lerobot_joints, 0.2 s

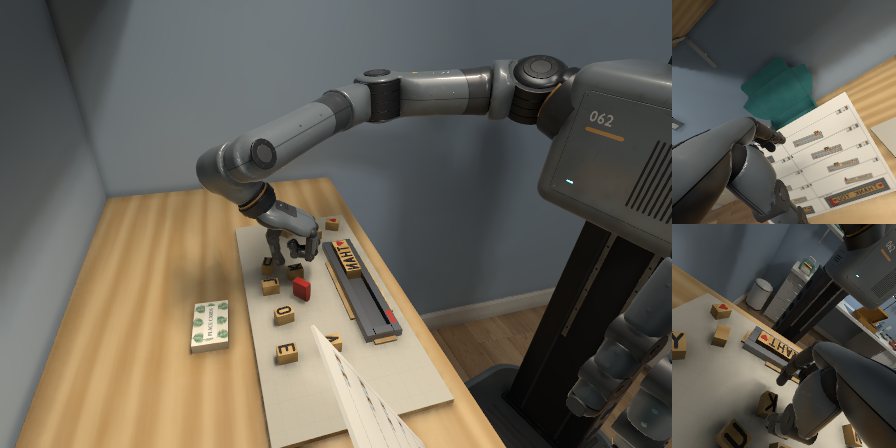R joints 65 58 -63 73 113 -109 -127, 544 -302 60, 0 0 -100, -92 38 1, 22, tips 17 20 123, 26 73 125, 6 44 75, -13 40 67. L joints 60 71 -27 122 71 -97 55, 559 211 340, 0 0 -100, -100 0 0, 96, tips 17 13 122, 29 -106 123, 6 -107 125, -18 -107 121. Torso joints 594. Base. Camera 794 233 509, -45 -72 -53, -86 51 4
{"right_j1.pos": 64.7, "right_j2.pos": 57.6, "right_j3.pos": -62.9, "right_j4.pos": 72.8, "right_j5.pos": 113.4, "right_j6.pos": -109.3, "right_j7.pos": -126.6, "right_grip.pos": 23, "right_thumb_x.pos": 17.0, "right_thumb_y.pos": 19.8, "right_thumb_z.pos": 123.4, "right_index_x.pos": 25.8, "right_index_y.pos": 72.5, "right_index_z.pos": 125.1, "right_middle_x.pos": 5.6, "right_middle_y.pos": 44.0, "right_middle_z.pos": 74.5, "right_ring_x.pos": -13.1, "right_ring_y.pos": 40.2, "right_ring_z.pos": 66.5, "left_j1.pos": 60.3, "left_j2.pos": 71.2, "left_j3.pos": -27.2, "left_j4.pos": 121.5, "left_j5.pos": 70.8, "left_j6.pos": -96.6, "left_j7.pos": 55.3, "left_grip.pos": 100, "left_thumb_x.pos": 16.9, "left_thumb_y.pos": 12.7, "left_thumb_z.pos": 121.9, "left_index_x.pos": 29.1, "left_index_y.pos": -106.0, "left_index_z.pos": 123.5, "left_middle_x.pos": 5.6, "left_middle_y.pos": -106.9, "left_middle_z.pos": 124.6, "left_ring_x.pos": -18.0, "left_ring_y.pos": -107.0, "left_ring_z.pos": 121.0, "t1.pos": 594.1, "forward.pos": 0.0, "left.pos": 0.0, "turn_left.pos": 0.0}

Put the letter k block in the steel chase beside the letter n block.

{"right_j1.pos": 64.6, "right_j2.pos": 57.8, "right_j3.pos": -62.9, "right_j4.pos": 73.2, "right_j5.pos": 113.3, "right_j6.pos": -109.0, "right_j7.pos": -126.3, "right_grip.pos": 23, "right_thumb_x.pos": 17.1, "right_thumb_y.pos": 19.9, "right_thumb_z.pos": 123.4, "right_index_x.pos": 25.4, "right_index_y.pos": 72.6, "right_index_z.pos": 125.1, "right_middle_x.pos": 5.6, "right_middle_y.pos": 44.0, "right_middle_z.pos": 74.3, "right_ring_x.pos": -13.2, "right_ring_y.pos": 40.0, "right_ring_z.pos": 66.5, "left_j1.pos": 60.3, "left_j2.pos": 71.2, "left_j3.pos": -27.2, "left_j4.pos": 121.5, "left_j5.pos": 70.8, "left_j6.pos": -96.6, "left_j7.pos": 55.3, "left_grip.pos": 100, "left_thumb_x.pos": 16.9, "left_thumb_y.pos": 12.7, "left_thumb_z.pos": 121.9, "left_index_x.pos": 29.1, "left_index_y.pos": -106.0, "left_index_z.pos": 123.5, "left_middle_x.pos": 5.6, "left_middle_y.pos": -106.9, "left_middle_z.pos": 124.6, "left_ring_x.pos": -18.0, "left_ring_y.pos": -107.0, "left_ring_z.pos": 121.0, "t1.pos": 594.1, "forward.pos": 0.0, "left.pos": 0.0, "turn_left.pos": 0.0}
